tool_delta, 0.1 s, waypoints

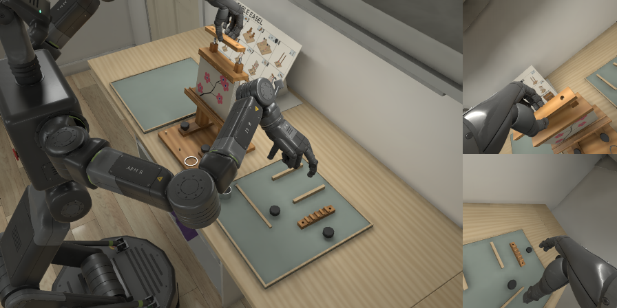R 154 797 776, 0 100 1, 88 0 -48, 96, tips 15 -10 124, 24 104 125, 6 104 126, -10 40 66, -21 39 59. L -14 631 1138, -12 99 -7, -86 -14 -50, 23, tips 14 -27 124, 20 -65 125, 4 -65 125, -12 -62 121, -28 -62 109. Base. Camera 1887, 0 70 71, 100 0 0

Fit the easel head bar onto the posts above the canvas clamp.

R500499500500500500499t500500500m500500500r500501499l500500499 L508488510500500496485t500484496i500508498m500507497r499501500l500499500 B500500500
